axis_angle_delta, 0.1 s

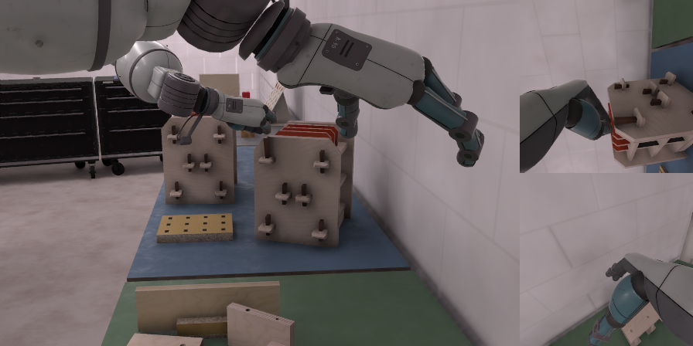R 905 -433 448, 47 51 -72, 73 -69 -1, 119, tips 21 -14 152, 34 129 154, 9 130 155. L 802 330 314, 41 78 -47, -91 39 -15, 0, tips 21 -50 154, 25 -67 155, 9 -55 93. Base. Camera 704 -1005 565, 7 96 -26, 100 -7 -1

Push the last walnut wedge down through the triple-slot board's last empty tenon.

right position: 0.0 0.0 0.0; thumb: 0.0 0.0 0.0; index: 0.0 0.1 0.0; middle: 0.0 0.0 0.0
left position: -0.3 0.0 -0.6; gripper: 0.0; thumb: 0.1 -0.5 -0.1; index: 0.1 0.4 -0.1; middle: 0.0 0.1 -0.4
base: 0.0 0.0 0.0
